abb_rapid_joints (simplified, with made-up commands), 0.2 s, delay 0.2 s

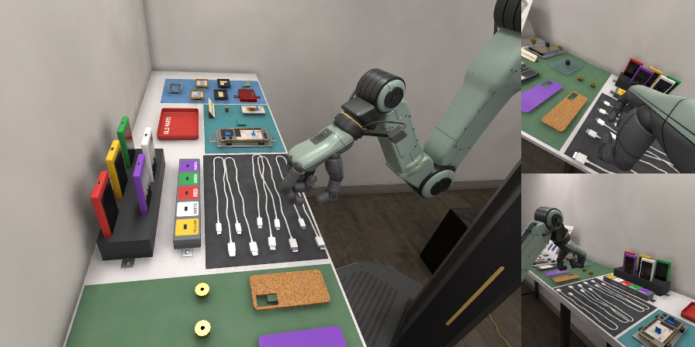R joints -55 2 139 7 -102 16, 279 385 104, -18 16 -97, 68 74 0, 11, tips 22 35 129, 24 78 130, 8 52 90, -13 48 80. Torso joints 623. Base. Camera 108 832 532, 44 -66 -61, -79 -61 9
MoveAbsJ [-55.0,2.3,139.0,6.7,-102.4,15.9], v10, fine, tool0;
g_MoveTo 11.4;
Set_thumb [22.3,34.7,129.1];
Set_index [23.8,77.9,130.0];
Set_middle [7.8,52.4,89.8];
Set_ring [-13.5,48.4,80.2];
Set_torso [622.8];
Set_base [0.0,0.0,0.0];

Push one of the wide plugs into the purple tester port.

MoveAbsJ [-54.8,-1.7,139.4,9.0,-99.1,16.9], v150, fine, tool0;
g_MoveTo 11.3;
Set_thumb [21.6,34.8,128.4];
Set_index [23.8,78.0,130.0];
Set_middle [7.8,52.4,90.0];
Set_ring [-13.5,48.4,80.3];
